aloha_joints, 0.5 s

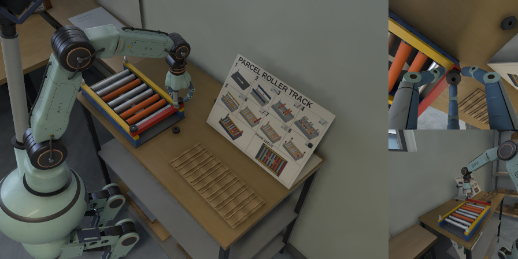R joints -5 9 93 -1 64 72, 477 44 97, 1 1 -100, 40 -92 -1, 37, tips 0 -27 146, 23 13 146, -22 13 146. Torso joints 89. Base. Camera 83 -930 1108, 28 60 -75, 90 -43 0
[-0.092, 0.164, 1.630, -0.012, 1.113, 1.254, 0.26, 0.000, -0.027, 0.146, 0.023, 0.013, 0.146, -0.022, 0.013, 0.146, 0.089, 0.000, 0.000, 0.000]

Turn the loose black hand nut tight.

[-0.094, 0.180, 1.607, -0.016, 1.137, 0.069, 0.28, 0.000, -0.028, 0.147, 0.024, 0.014, 0.147, -0.024, 0.014, 0.146, 0.089, 0.000, 0.000, 0.000]
